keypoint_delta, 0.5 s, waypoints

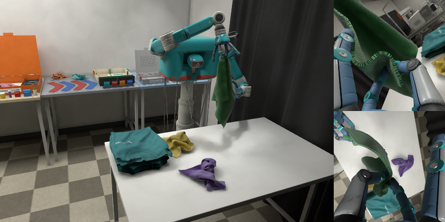R 331 247 1382, 23 94 -26, -65 -5 -76, 0, tips 0 -10 121, 85 0 117, 0 4 118, -75 0 122. L 411 482 1472, -70 -14 -70, -70 0 71, 0, tips 0 8 120, 75 0 122, 0 -4 120, -75 0 122. Base. Camera 1615, 1 39 92, 100 -3 0

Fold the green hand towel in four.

R491517501488504502499502505t500519487i500500500m500479483r500500500 L537463512486563516484561513t500483488i502500500m500524480r500500500
